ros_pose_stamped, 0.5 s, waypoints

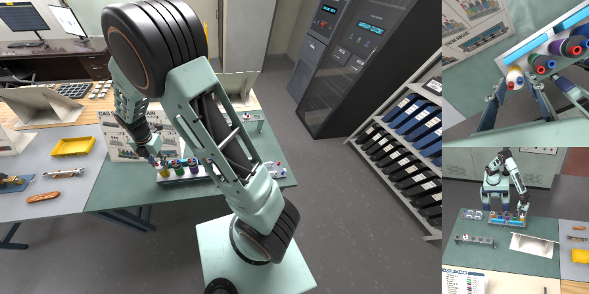R 419 289 165, 0 0 -100, -42 -91 0, 47. Base. Head -16 52. Camera -8 114 753, 59 -17 -79, -28 -96 0
pose: {position: {x: 0.4186, y: 0.2894, z: 0.1646}, orientation: {x: -0.977, y: 0.213, z: -0.001, w: 0.000}}
gripper: {position: 0.0470}
base: {forward: 0.0000, left: 0.0000, turn_left: 0.000}
head: {pan: -0.280, tilt: 0.906}

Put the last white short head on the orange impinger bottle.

pose: {position: {x: 0.4191, y: 0.2889, z: 0.1802}, orientation: {x: -0.977, y: 0.213, z: -0.001, w: 0.000}}
gripper: {position: 0.0565}
base: {forward: 0.0001, left: 0.0002, turn_left: 0.000}
head: {pan: -0.280, tilt: 0.905}
